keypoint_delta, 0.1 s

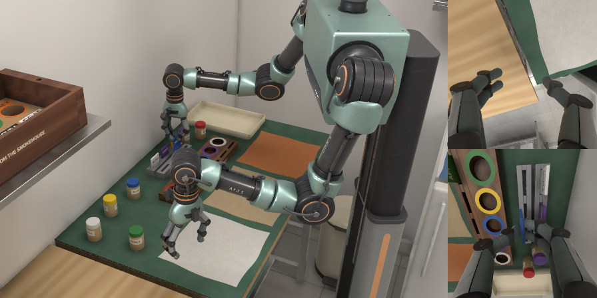R -150 985 1617, 0 100 1, -91 0 42, 1, tips 0 -9 144, 12 9 146, -12 9 146. L -75 928 1005, 0 100 0, 77 0 63, 66, tips 0 42 146, 12 -41 146, -12 -41 146. Base. Camera 1106, 1 54 84, 100 -2 0

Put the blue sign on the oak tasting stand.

R532489494497500501505500497t500511495i500493497m500493497 L500500500504500503497500497t500501500i500500500m500500500
